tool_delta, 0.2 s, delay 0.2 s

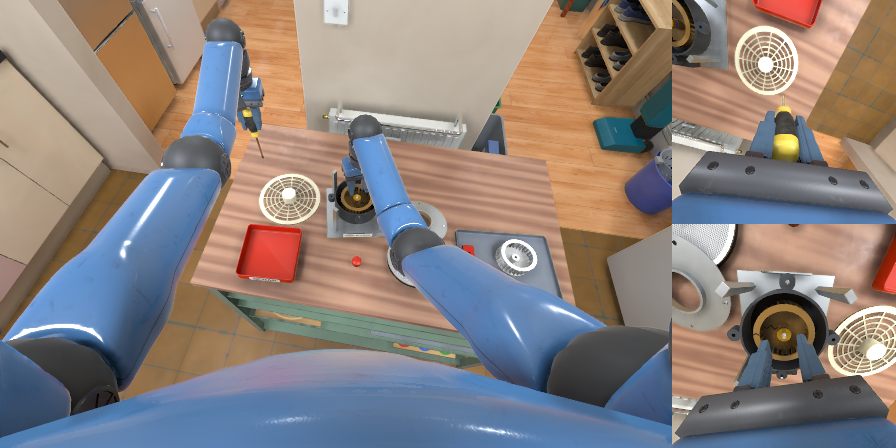R 67 736 533, 0 100 0, -97 0 -26, 36. L -227 583 637, 0 100 0, -100 0 0, 27. Base. Head -1 61. Camera 873, 0 87 49, 100 0 0

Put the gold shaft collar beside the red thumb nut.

R500500504500500500500 L500500500500500500474 B500500500
